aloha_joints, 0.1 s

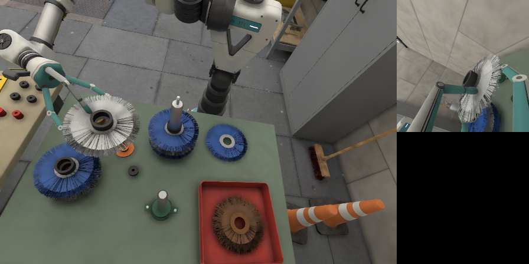R joints 75 95 -93 98 5 66 -114, 507 -350 320, 37 93 -7, -3 -6 -100, 127, tips 0 34 177, 73 50 199, -72 49 199. Torso joints 283. Base. Camera 785 -73 782, -54 3 -84, -22 96 17
[1.305, 1.662, -1.629, 1.703, 0.084, 1.151, -1.996, 0.73, 0.000, 0.034, 0.177, 0.073, 0.050, 0.199, -0.072, 0.049, 0.199, 0.283, 0.000, 0.000, 0.000]

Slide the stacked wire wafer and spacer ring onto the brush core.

[1.341, 1.590, -1.549, 1.697, -0.022, 1.322, -1.867, 0.72, 0.000, 0.049, 0.163, 0.072, 0.038, 0.201, -0.069, 0.036, 0.202, 0.283, 0.000, 0.000, 0.000]
